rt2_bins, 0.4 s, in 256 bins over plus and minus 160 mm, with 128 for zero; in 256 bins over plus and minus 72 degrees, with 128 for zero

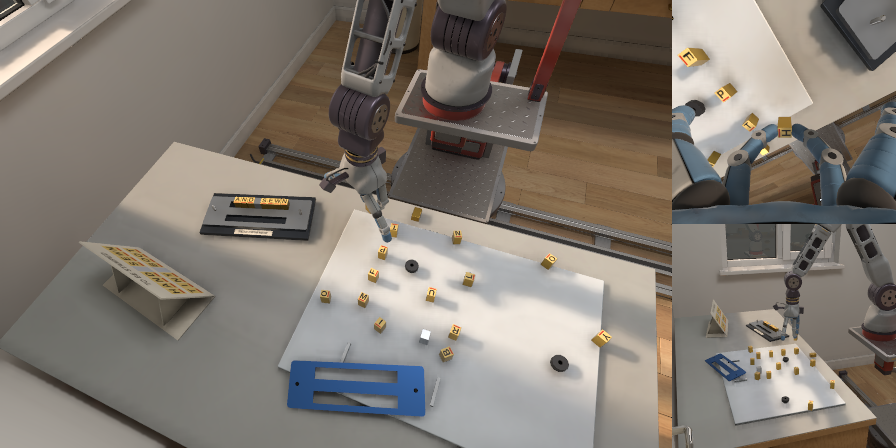R 704 -93 83, 0 0 -100, -52 -85 0, 126, tips 18 -98 131, 18 104 128, -18 15 149, -18 -14 149. Camera 1184 109 758, -50 -29 -82, -39 92 -8

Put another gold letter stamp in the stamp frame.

0 174 81 130 128 128 115 0 128 128 128 128 128 128 128 128 128 128 128 128
